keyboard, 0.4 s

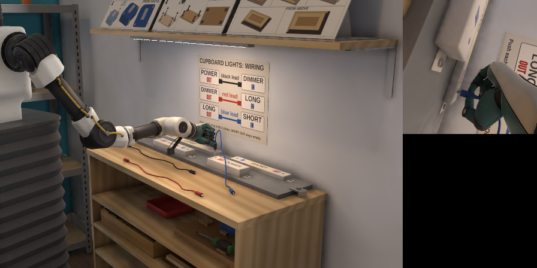R 64 511 1916, 88 47 8, -8 -2 100, 1, tips 17 35 106, 19 56 108, 6 45 63, -10 43 56, -22 42 51. Base. Camera 568, 0 24 97, 100 0 0

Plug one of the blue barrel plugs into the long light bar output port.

> a1 f14 x1 index 0 -1 -1
